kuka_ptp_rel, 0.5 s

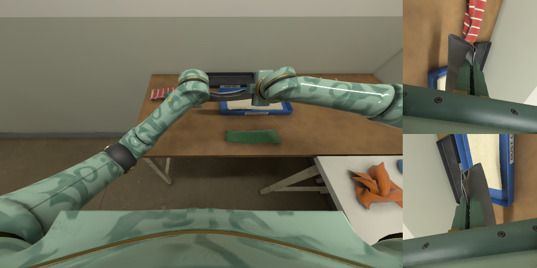R joints 85 48 -91 115 55 -84 12, 579 -203 179, 74 -1 -67, -67 -2 -74, 3. L joints 48 3 -48 102 35 -116 -4, 572 20 179, 74 0 -67, 67 -1 74, 3. Torso joints 325. Base. Head 0 58. Camera 139 1 547, 53 0 -85, 0 -100 0

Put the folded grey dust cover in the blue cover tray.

R: PTP_REL {A1 0.03, A2 -0.03, A3 0.00, A4 0.14, A5 0.05, A6 -0.22, A7 0.15}
R: GRIP(0.3)
L: PTP_REL {A1 -0.09, A2 0.07, A3 0.05, A4 0.23, A5 0.04, A6 -0.11, A7 0.02}
L: GRIP(0.0)
SET_base({forward 57.1, left -84.0, turn_left 0.00})
